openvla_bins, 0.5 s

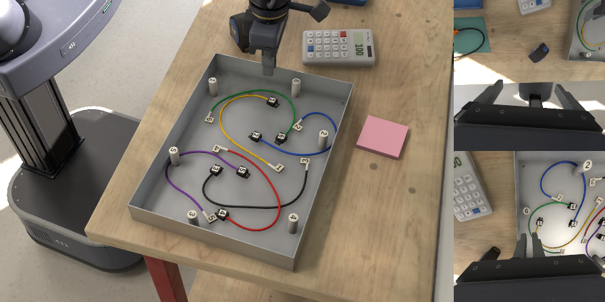R 79 -160 1015, 5 61 79, -26 77 -58, 11. L -20 -380 1065, 5 61 79, -41 74 -54, 110. Camera 784, -5 -61 -79

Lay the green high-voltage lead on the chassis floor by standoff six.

129 142 146 128 129 130 26 128 128 128 128 128 128 255
